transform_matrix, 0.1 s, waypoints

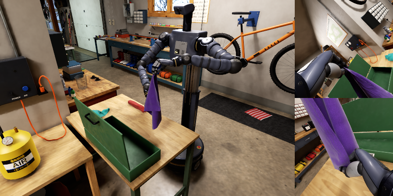R 531 111 194, -15 76 -63, 99 17 -3, 0, tips 18 41 124, 22 51 126, 7 47 125, -12 47 122, -28 49 109. L 589 154 530, 56 -34 -76, -53 56 -64, 0, tips 15 -43 124, 22 -52 126, 3 -48 125, -13 -47 122, -28 -49 110. Base. Camera 1371 953 926, -59 -66 -46, -74 68 -2
right matrix: -0.082 0.986 -0.148 0.531 0.625 0.167 0.762 0.111 0.776 -0.030 -0.630 0.194; gripper: 0.000; thumb: 0.018 0.041 0.124; index: 0.022 0.051 0.126; middle: 0.007 0.047 0.125; ring: -0.012 0.047 0.122; little: -0.028 0.049 0.109
left matrix: -0.640 -0.529 0.557 0.589 -0.757 0.560 -0.337 0.154 -0.133 -0.637 -0.759 0.530; gripper: 0.000; thumb: 0.015 -0.043 0.124; index: 0.022 -0.052 0.126; middle: 0.003 -0.048 0.125; ring: -0.013 -0.047 0.122; little: -0.028 -0.049 0.110
base: 0.000 0.000 0.000

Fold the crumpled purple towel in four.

right matrix: -0.076 0.985 -0.157 0.529 0.610 0.170 0.774 0.093 0.789 -0.037 -0.613 0.201; thumb: 0.019 0.072 0.108; index: 0.019 0.031 0.117; middle: 0.005 0.038 0.120; little: -0.028 0.050 0.109
left matrix: -0.581 -0.583 0.567 0.583 -0.804 0.521 -0.288 0.167 -0.128 -0.623 -0.772 0.523; thumb: 0.019 -0.073 0.109; index: 0.019 -0.030 0.116; middle: 0.005 -0.041 0.121; ring: -0.013 -0.048 0.122
